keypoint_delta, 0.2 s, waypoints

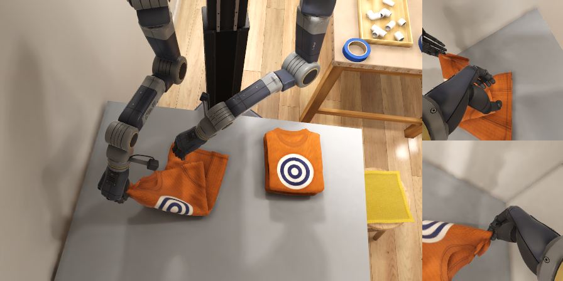R -277 951 219, 0 100 1, -43 1 -90, 0, tips 14 73 108, 20 46 121, 5 36 119, -13 47 122, -28 49 110. L -90 1035 410, 2 100 1, 97 -3 26, 46, tips 15 -17 124, 21 -77 126, 4 -78 125, -12 -78 122, -27 -79 109. Base. Camera 1890, -1 92 39, 100 1 0

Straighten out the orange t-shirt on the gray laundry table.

R490506487501499498500499498t506504497i499490494m500500499r500500500l500500500 L485514505502500496492498500t500501500i500500500m500500500r500500500l500500500
